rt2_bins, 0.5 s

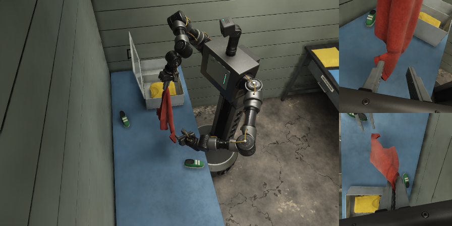R 534 -20 623, 26 -1 -97, 97 0 26, 3. L 519 134 285, 0 -81 -58, -100 1 0, 43. Base. Camera 1086 885 1772, -33 -51 -80, -84 54 0

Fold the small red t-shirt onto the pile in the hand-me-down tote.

0 128 128 128 128 128 128 242 128 131 128 124 129 128 114 128 128 128
